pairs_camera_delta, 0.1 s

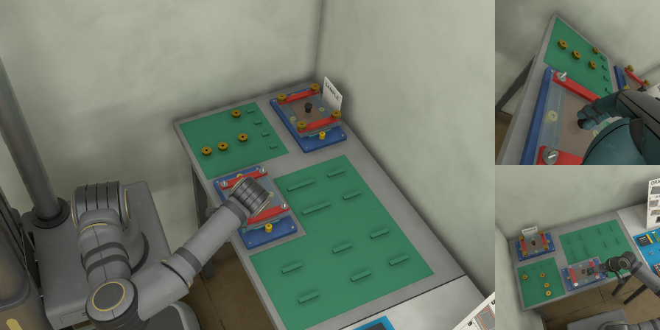R -5 106 1304, 0 67 75, 3 -75 66, 81, tips 14 -9 103, 17 89 104, 3 84 106. Base. Camera 1923, 0 -66 -75

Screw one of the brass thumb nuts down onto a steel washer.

thumb thumb_x=-1 thumb_y=+0 thumb_z=+1 index index_x=+0 index_y=+0 index_z=+0 middle middle_x=+0 middle_y=+4 middle_z=-1
